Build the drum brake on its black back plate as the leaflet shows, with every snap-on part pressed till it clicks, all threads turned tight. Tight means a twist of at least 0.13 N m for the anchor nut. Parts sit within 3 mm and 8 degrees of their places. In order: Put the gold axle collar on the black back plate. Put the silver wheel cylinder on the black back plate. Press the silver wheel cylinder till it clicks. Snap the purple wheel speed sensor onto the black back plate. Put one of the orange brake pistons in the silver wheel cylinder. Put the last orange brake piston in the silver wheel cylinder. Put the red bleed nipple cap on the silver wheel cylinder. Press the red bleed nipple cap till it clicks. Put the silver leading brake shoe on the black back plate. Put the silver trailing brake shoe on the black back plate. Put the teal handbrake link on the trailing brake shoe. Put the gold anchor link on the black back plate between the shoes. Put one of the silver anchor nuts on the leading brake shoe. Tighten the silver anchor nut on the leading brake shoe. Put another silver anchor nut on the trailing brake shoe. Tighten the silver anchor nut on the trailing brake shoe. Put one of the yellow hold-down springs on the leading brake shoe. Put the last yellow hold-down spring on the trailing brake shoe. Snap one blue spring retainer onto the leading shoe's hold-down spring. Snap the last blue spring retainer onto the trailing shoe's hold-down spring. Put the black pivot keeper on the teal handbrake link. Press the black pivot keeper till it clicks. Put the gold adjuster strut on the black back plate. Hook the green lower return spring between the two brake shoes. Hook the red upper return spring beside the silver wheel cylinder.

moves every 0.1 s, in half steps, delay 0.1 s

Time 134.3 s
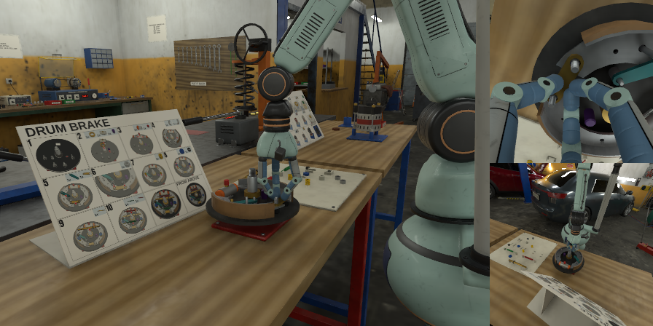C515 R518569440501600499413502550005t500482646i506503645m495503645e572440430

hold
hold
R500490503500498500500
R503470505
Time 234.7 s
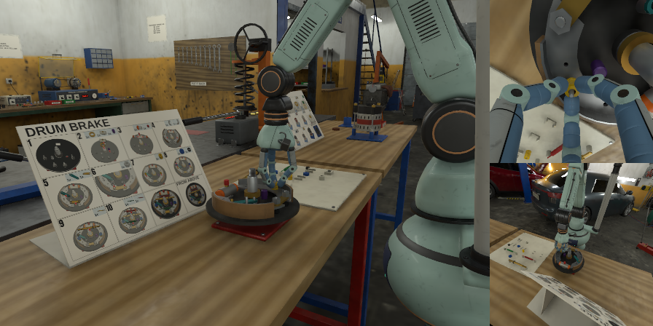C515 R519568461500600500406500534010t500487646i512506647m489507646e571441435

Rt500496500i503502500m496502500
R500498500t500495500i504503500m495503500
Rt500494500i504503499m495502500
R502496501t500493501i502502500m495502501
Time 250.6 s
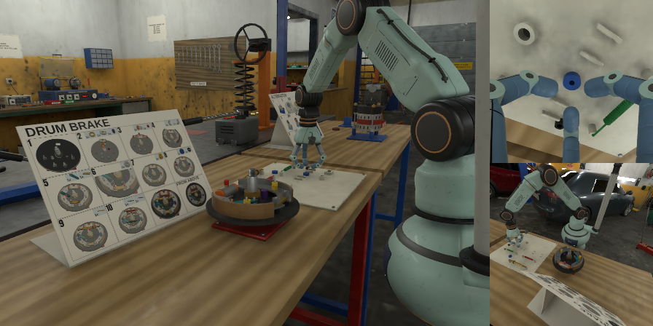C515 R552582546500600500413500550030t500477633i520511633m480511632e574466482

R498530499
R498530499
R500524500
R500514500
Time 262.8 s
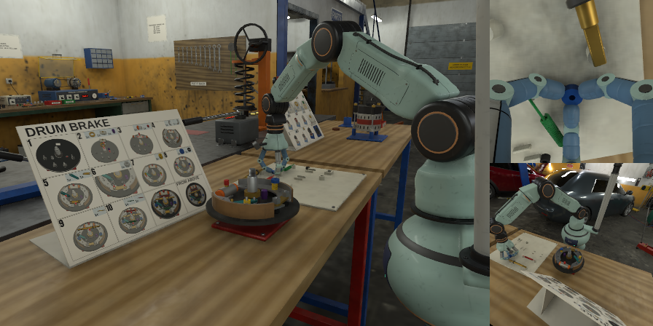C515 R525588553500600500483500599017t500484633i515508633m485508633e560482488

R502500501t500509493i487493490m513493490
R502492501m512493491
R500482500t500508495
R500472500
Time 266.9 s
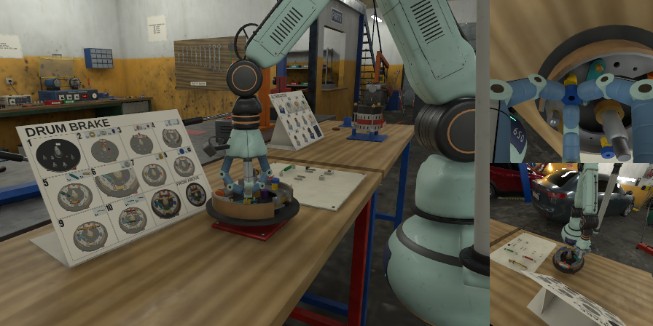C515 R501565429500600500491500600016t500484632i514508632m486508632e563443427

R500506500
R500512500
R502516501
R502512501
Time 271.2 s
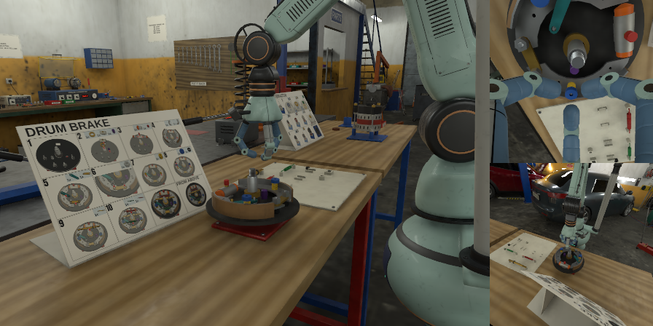C515 R512550457499600500469500595024t500480632i517510632m483510632e578438431

R542514600501476498500
R542516600501476498500
R543516601501476498500
R543516601501476498500
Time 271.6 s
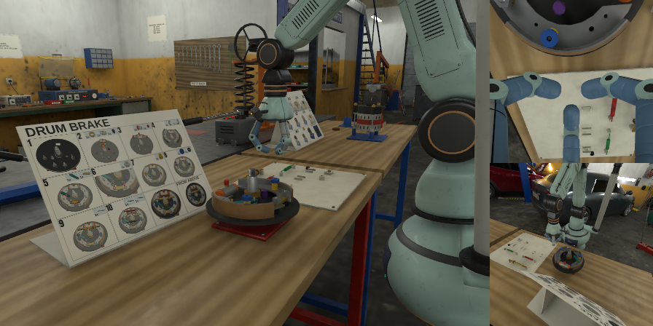C515 R521553479500600499452501588024t500480632i517510632m483510632e577440438

R542518603503476500500
R542518603503476500500
R543518601501476498500
R542518600501476498500
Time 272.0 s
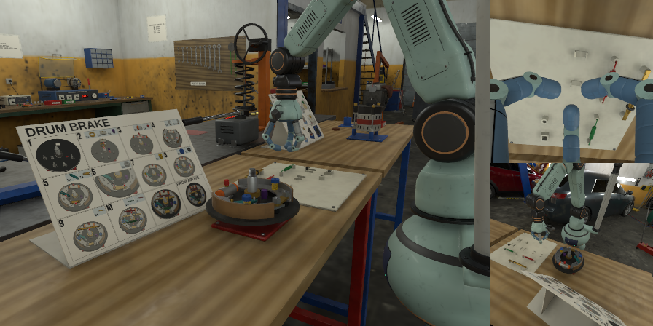C515 R531556502499600499437500577024t500480632i517510632m483510632e574444449

R543518601501476498500
R542516600501476498500
R542518600503476500500
R543520601503476500500
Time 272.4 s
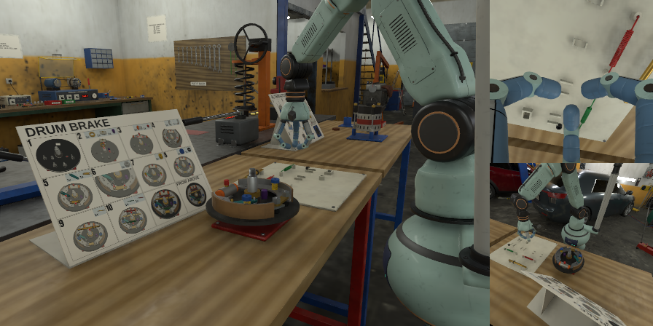C515 R540559524500600499423500564024t500480632i517510632m483510632e574450463

R542520600501476498500
R540524599500476500500
R540530596502476501500
R541536594503478500500
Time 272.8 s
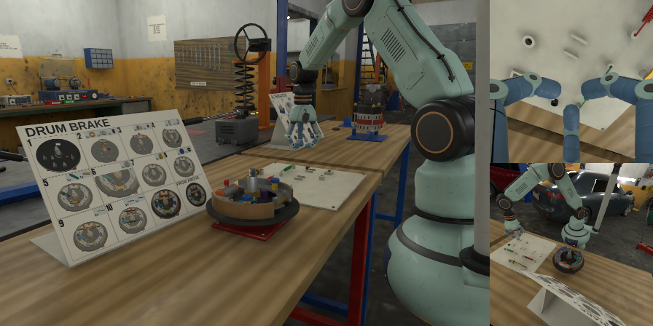C515 R549564546500600499413500549024t500480632i517510632m483510632e575461478

R536546588503480500500
R531560575501482498500
R521564553501488498500
R510558526502494501500
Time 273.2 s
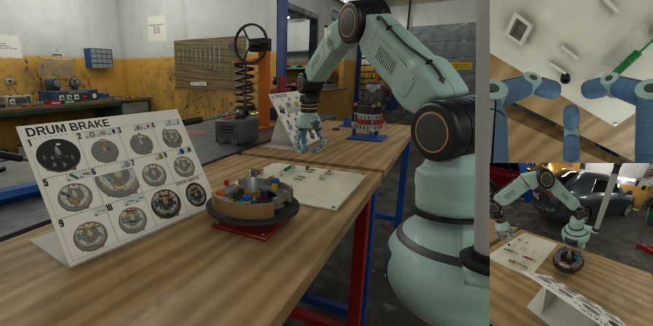C515 R557575564500600499406501535024t500480632i517510632m483510632e577475491

R501538506
R498516499
hold
hold
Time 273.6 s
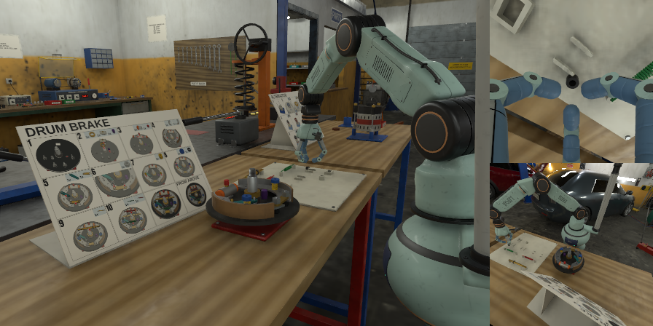C515 R557582566500600500406500534024t500480632i517510632m483510632e577478493

R498514499
R498528499
R500532500
R500526500
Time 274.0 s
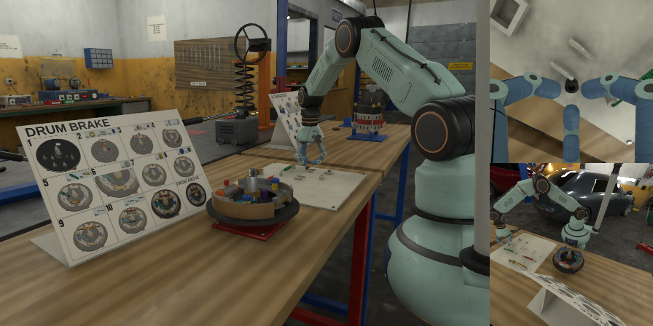C515 R557586566500600500406500534024t500480632i517510632m483510632e576480494

hold
hold
R500500500t500505500i496498500m504498500
hold
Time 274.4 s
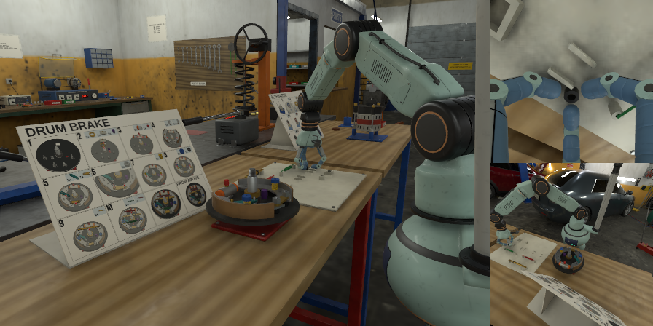C515 R557588566500600500406500534024t500480632i517510632m483510632e576481495

Ri496498500
Rt500504500i496498500m504498500
Rt500504500i496498500m504498500
Rt500504500i496497500m504498500
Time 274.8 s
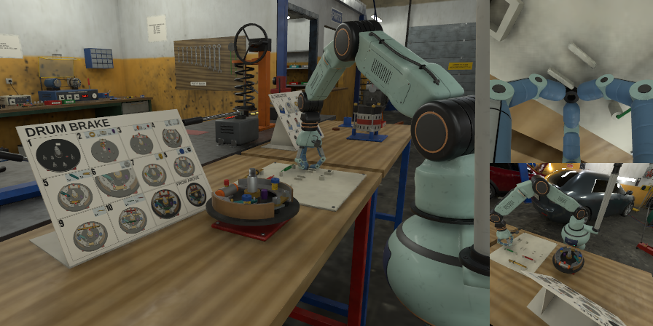C515 R557588566500600500406500534013t500486632i513507633m487508632e576481495

Rt500501499i497498498m502498498
Rt500504496i493495494m507495494
Rt500508493i488493489m511493490
Ri488493490m512493490
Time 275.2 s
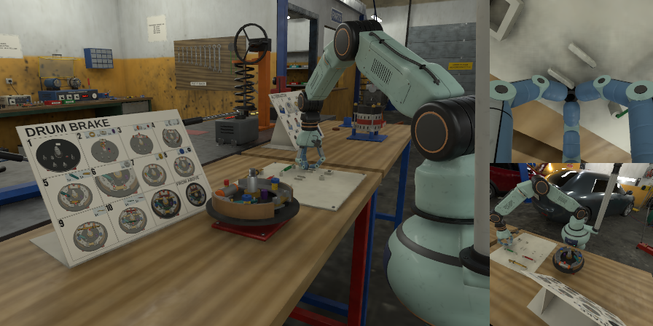C515 R557588566500600500406500534010t500487632i511506632m488507632e576481495

R500498500m512493491
R500492500
R500482500
R500474500
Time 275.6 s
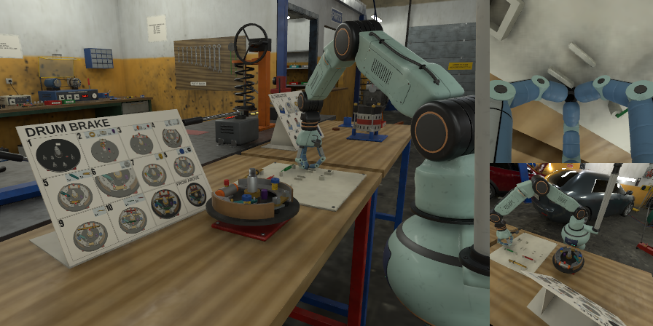C515 R557587566500600500406500534010t500487632i511506632m489507632e576480494

R500470500
R500480500
hold
hold
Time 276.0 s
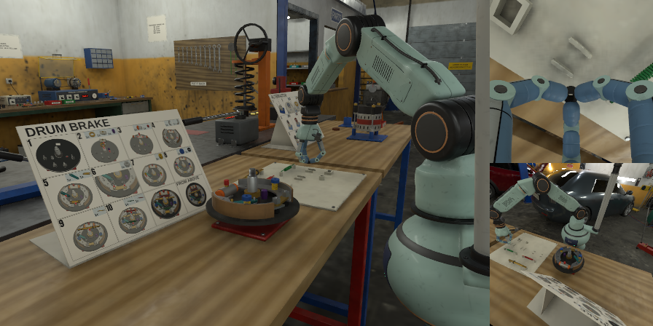C515 R557582566500600500406500534010t500487632i511506632m489507632e577478493

hold
R497480495
R491456482501502498500
R479444459501508498500
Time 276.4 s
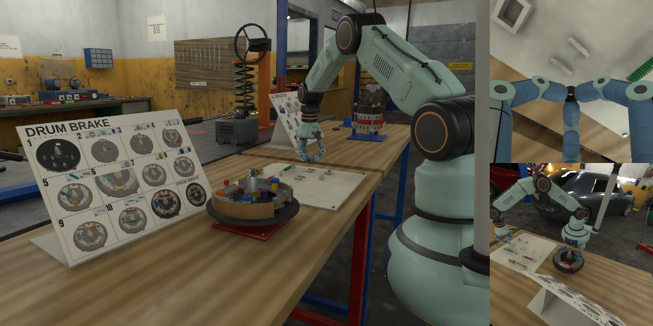C515 R556578564500600500406500535010t500487632i511506632m489507632e576474491

R467442433500512500500
R460450417499514502500
R455462410497516500500
R451470405498518499500
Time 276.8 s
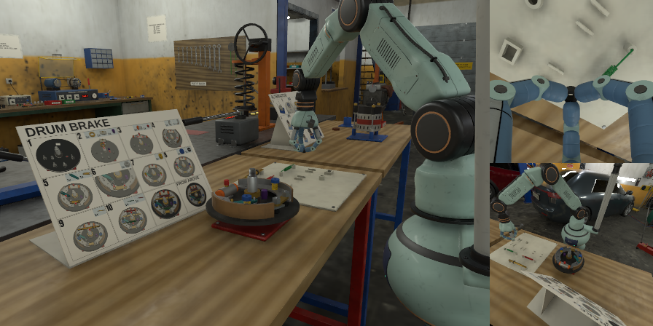C515 R548567547500600500410500544010t500487632i511506632m489507632e574461477

R450474404500518500500
R451478402499516502500
R451480402497516500500
R453482404498518499500
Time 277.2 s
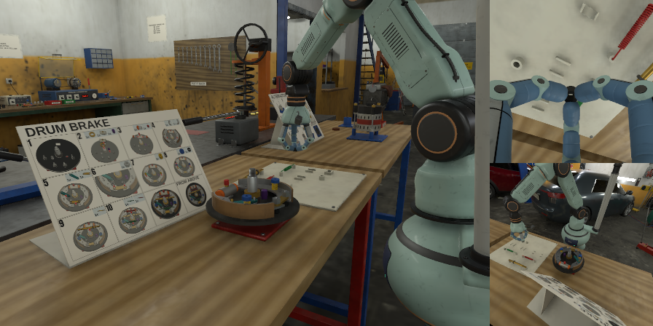C515 R537562525500600501417500556010t500487632i511506632m489507632e572451462

R451484405500518500500
R451484402499518502500
R451482402497516500500
R450482404497516500500
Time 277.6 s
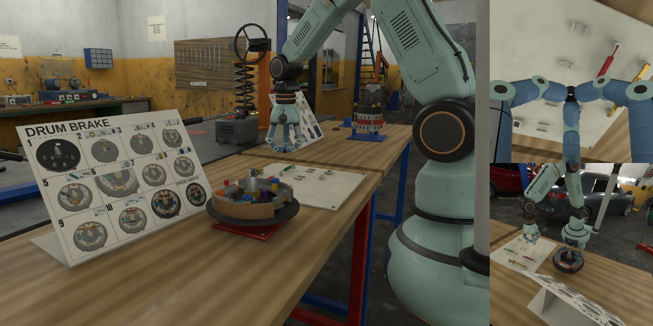C515 R527558504500600501425500567010t500487632i511506632m489507632e572445450

R450484404499518502500
R451484402499518502500
R451482402497518500500
R450482404497518500500
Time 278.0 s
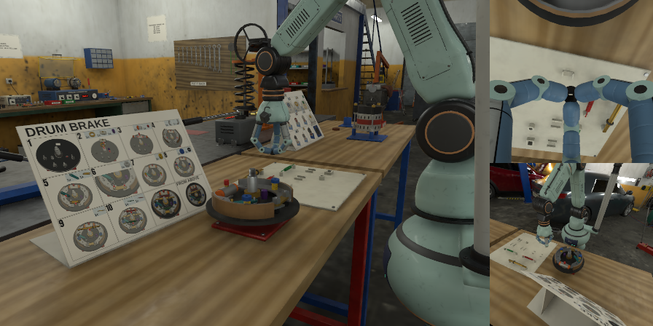C515 R516554482500600501435500576010t500487632i511506632m489507632e573442440

R450484404499516502500
R451486402499516502500
R451488402499518502500i489494491m512493490
R448492403499518502500
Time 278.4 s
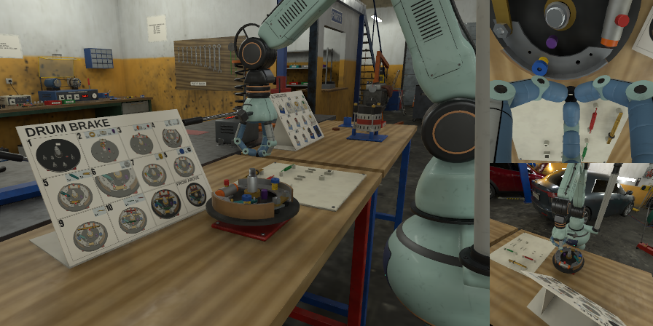C515 R506551460500600501446499584010t500487632i511506632m489507632e572441433

R448500403497518500500
R451514405497516500500
R453530409499516502500
R464550431499512502500
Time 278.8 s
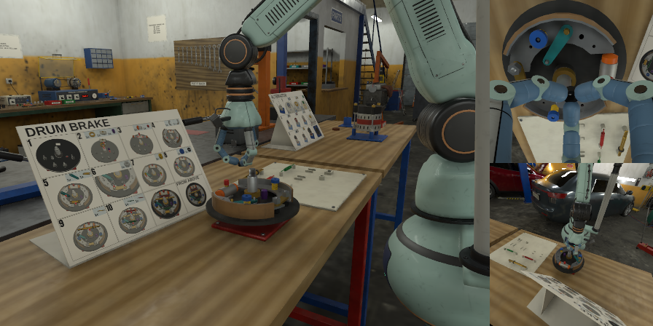C515 R495554439500600501457499590010t500487632i511506632m489507632e566443429

R477566455497508500500
R489562478
R497546495
R500526500
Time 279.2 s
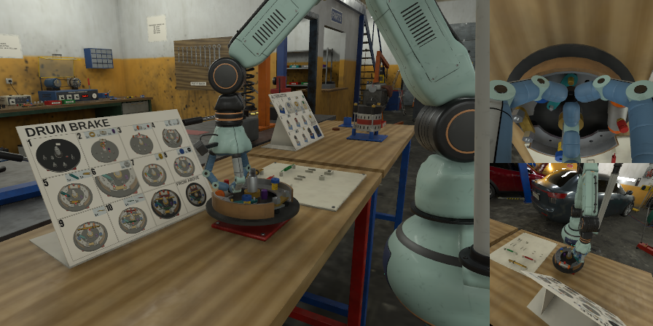C515 R492567433500600500461500592010t500487632i511506632m489507632e557447428

hold
hold
hold
R502502501
R500506503
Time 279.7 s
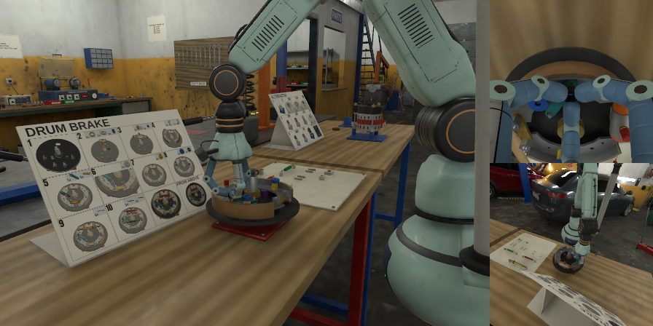C515 R492568433500600500461500592010t500487632i511506632m489507632e556447428

R499510502
R500512500
hold
R500504500
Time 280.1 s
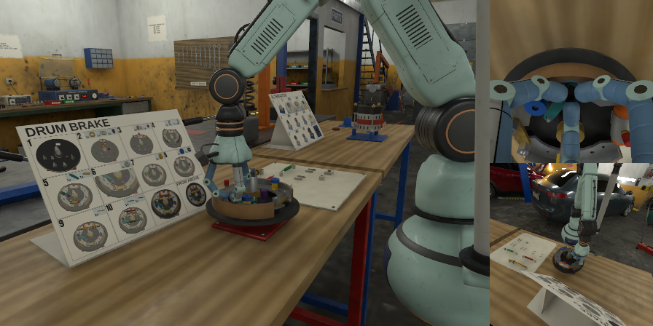C515 R492570433500600500461500592010t500487632i511506632m489507632e555448429

hold
R500500500
Rt500506496i491495494m509494493
Rt500502499i497498498m503498498
Rt500499500i501500500m499501500
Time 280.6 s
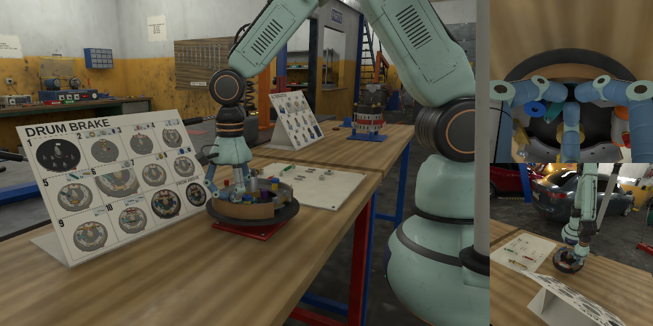C515 R492570433500600500461500592010t500487632i511506632m489507632e555448429

Rt500498500i502501500m498501500
hold
hold
hold
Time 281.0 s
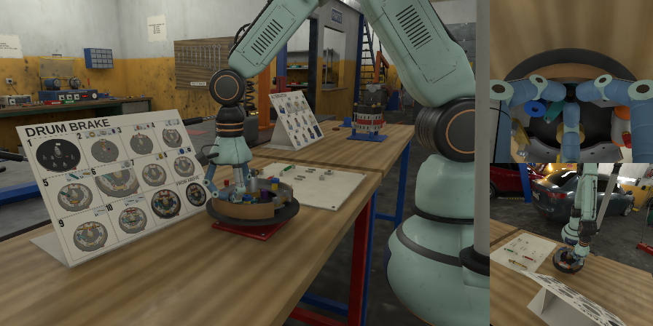C515 R492570433500600500461500592014t500485632i513507632m487508632e555448429

R500494500
R500490500t500504501i497499501m503498501
R500492500t500506497i492496495m507496495
Rt500514491i482490485m518490485
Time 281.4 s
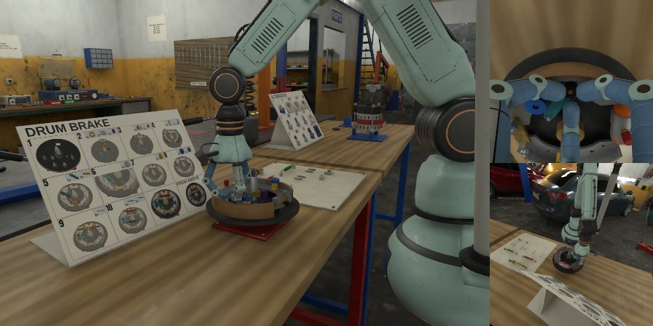C515 R492568433500600500461500592011t500487632i512507632m488507632e556448429

Rt500503498i495497497m505497497
R500502500t500507496i490495493m510494493
R502506501t500496504i503502504m497502504
R502512501i504503504
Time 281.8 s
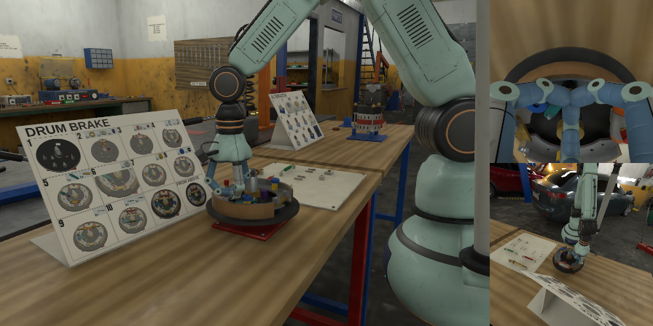C515 R492569433500600500461500592000t500492629i506503628m493503629e556448429

R502516501t500497503
R499516502
R499522502i502501502m498501502
R499528502t500498503m498501503
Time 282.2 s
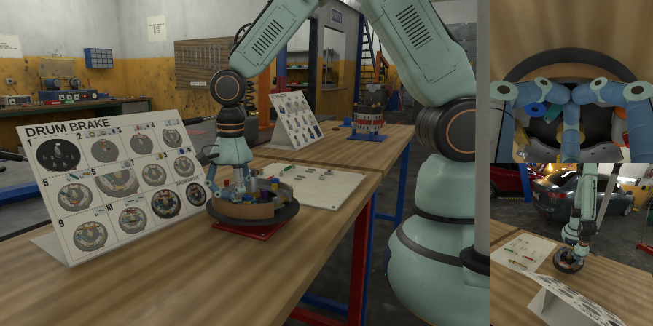C515 R492570433500600500461500592003t500490630i508505630m492505630e554448429

Rt500499502i500500501m500500501
R500524500501500498500t500501501i498499500m502499500
R500516500
R499504502
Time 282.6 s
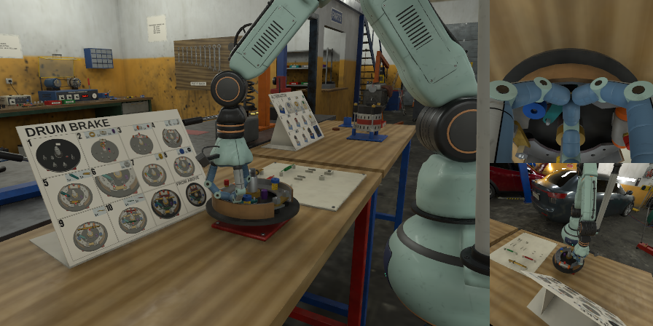C515 R492571433500600500461500592003t500490629i508505629m492505629e554448429

R499494502
R499486502m502499500
R498482499t500498501i501500501m499501501
R500484497t500494502i505503502m495503502
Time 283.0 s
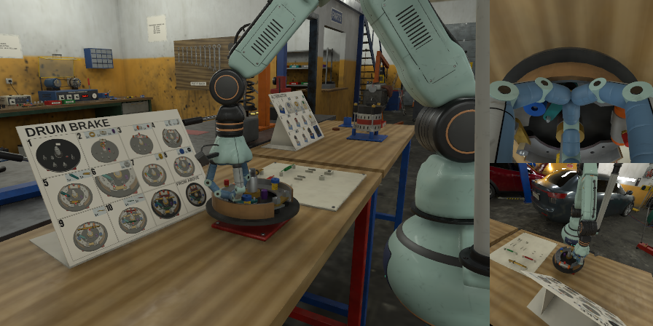C515 R492569433500600500461500592002t500490631i507504630m493504630e556447428

R498490499t500492502i508504502m492505502
Ri507504502
hold
hold
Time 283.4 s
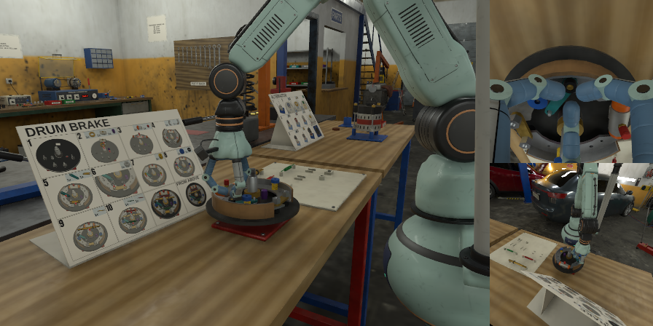C515 R492567433500600500461500592017t500483633i514508632m486508632e557447428

R500480500
R500460500
R500440500
R500430500
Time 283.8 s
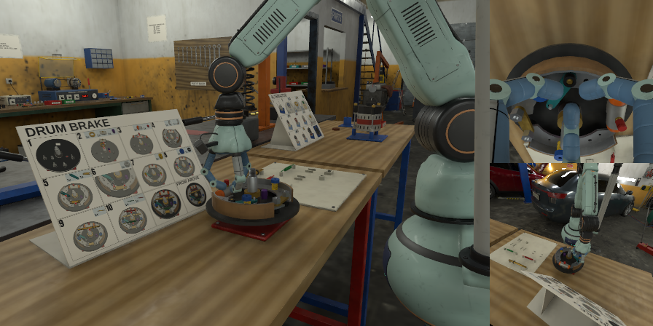C515 R492561433500600500461500592019t500482633i515509633m485509632e561445428

R501440498
R498458499
R498478499
R500494500
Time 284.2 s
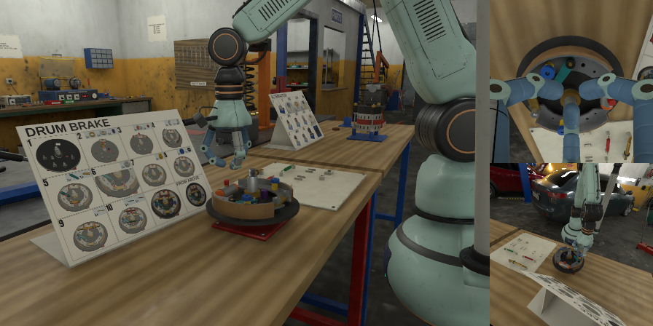C515 R492549433500600500460500592019t500482633i515509633m485509632e566442427

hold
hold
Rt500497502i503502502m497501502
Rt500484511i514508511m486508511
Rt500463516i534520517m466520517
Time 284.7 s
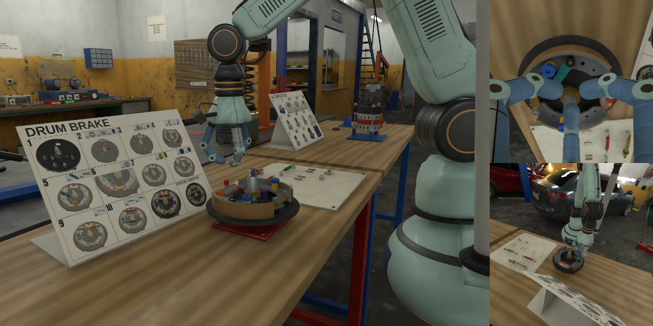C515 R492549433500600500461500592028t500478636i519511636m481511636e566442427

Rt500446512i548527512m452528512
Rt500452503i542525503m458525503
Ri526515497m474515497
hold
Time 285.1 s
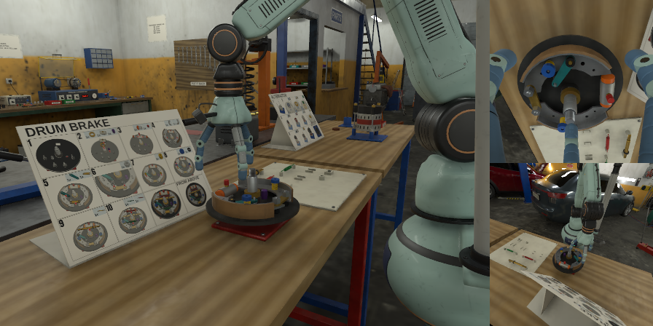C515 R492549433500600500461500592140t500421648i567539648m433539648e566442427

hold
hold
R499482507t500513500i490494500m510494500
R502466517500498500500
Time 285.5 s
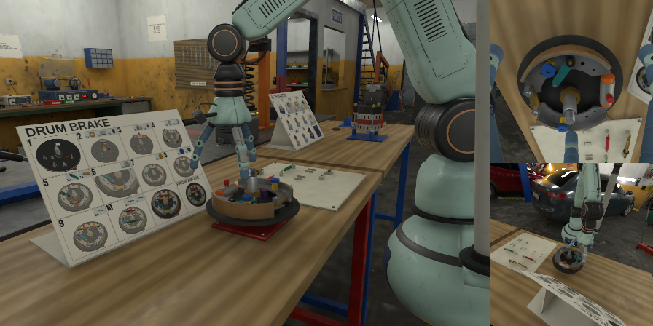C515 R492547433500600500460500592142t500421647i569540647m431540647e567442427

R504468532500494500500t500511499i491495499m509494499
R504480548500490500500t500506499i492495499m509495499
R505488556500490500500t500505500i491495500m510494500
R504496558500490500500t500505500i490494500m511494500
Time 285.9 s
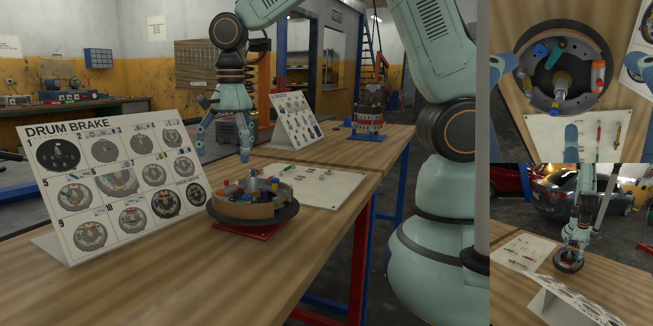C515 R493542443500600500455500589113t500434646i556532647m445532646e569441429

R505502559501488498500t500506500i490494500m511494500
R507508558501488498500t500507500i490494500m510494500
R505508556500490500500t500508500i490494500m510494500
R505510556500490500500t500508500i490494500m510494500
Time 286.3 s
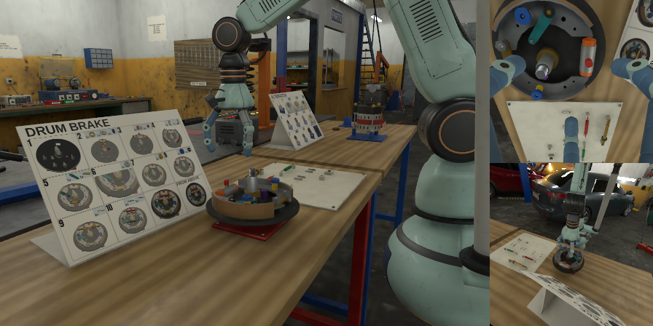C515 R494543456500600499447501585089t500442647i544525647m457525647e568442433

R505512556502490501500t500508500i490494500m510494500
R505512556502488501500t500509500i489494500m510494500
R505512556501488498500t500510500i489494500m510494500
R504514555501490498500t500512500i489494500m510494500
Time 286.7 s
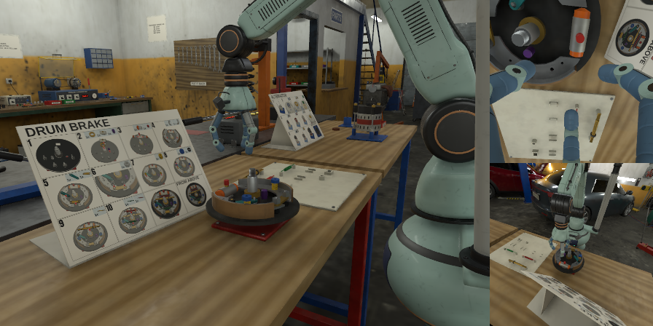C515 R495546468500600500440500580064t500453647i532518647m469518647e565444437

R505514556500490500500t500512500i489494500m511494500
R505514556502490501500t500512500i490494500m509495500
R506516555502490501500t500512500i495497500m505497500
R504514555500490500500t500512500i496498500m503498500
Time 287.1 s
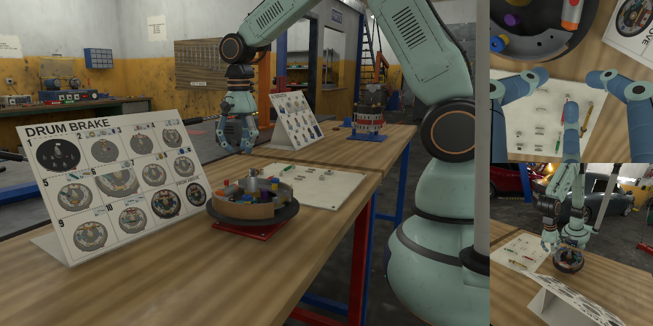C515 R496549479500600500435500576039t500466647i521512647m479512647e563446441

R504514555501490498500t500504499i493496498m506497498
R505516556503488500500t500515493i478487488m522487488
R506516555500488500500t500504499i495497498m505497498
R505516554500490500500t500515495i486492491m514492492
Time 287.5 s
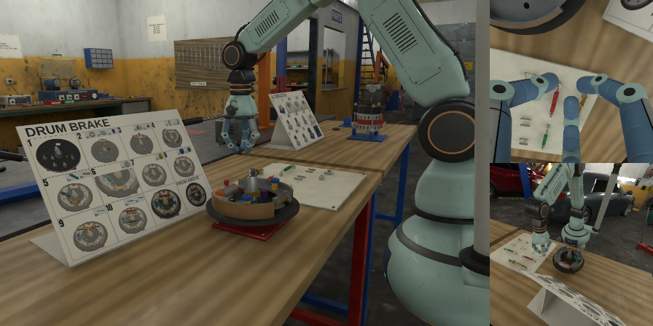C515 R497552493500600500428500569007t500481643i507504641m493504641e560451449

R505516556500490500500t500496504i512507506m488507506
R505518556500490500500t500496503
R505518554502490501500
R505520554502490501500
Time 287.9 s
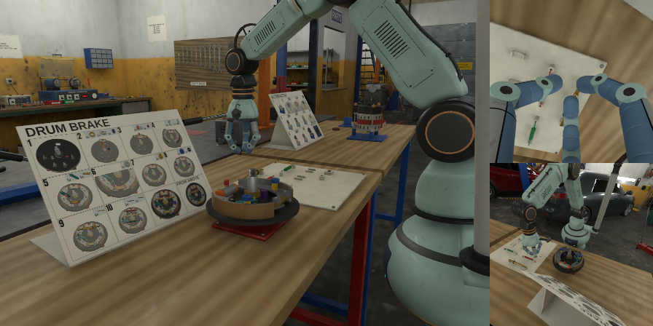C515 R498556505500600499423500563024t500479646i517509646m483510646e557455456

R505520554501490498500
R505522554501490498500i501501500
R505524554502490501500
R505526551502490501500
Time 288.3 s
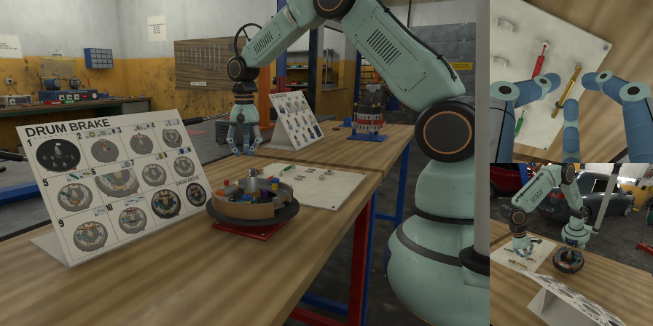C515 R499561517500600500418500557028t500478647i519511647m481511647e555461463

R504528548500490500500
R504534545500490500500
R502538541502492501500
R503544534502494501500
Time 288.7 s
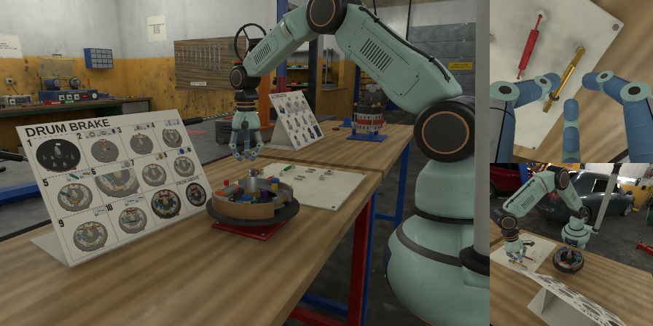C515 R499568527500600500414500551028t500478647i519511647m481511647e552468470

R502544520
R502538507
R502522501
R500508500
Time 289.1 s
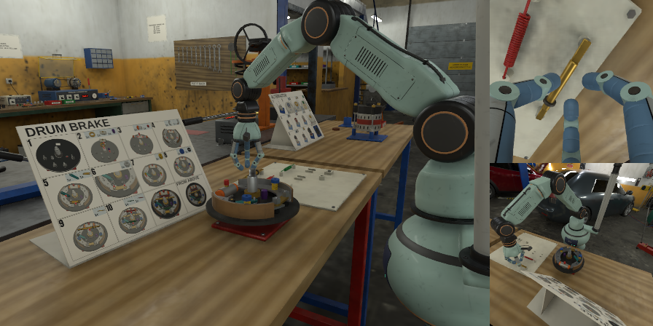C515 R500576530500600500413500550028t500478647i519511647m481511647e551473473

hold
hold
R500514500
R500530500
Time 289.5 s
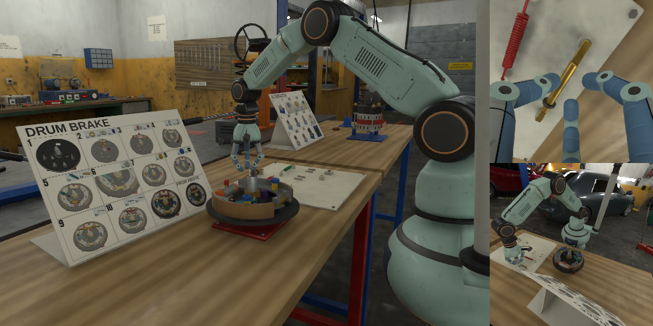C515 R500577530500600500413500550028t500478647i519511647m481511647e551473474

R500534500
R501526498
R501514498
hold
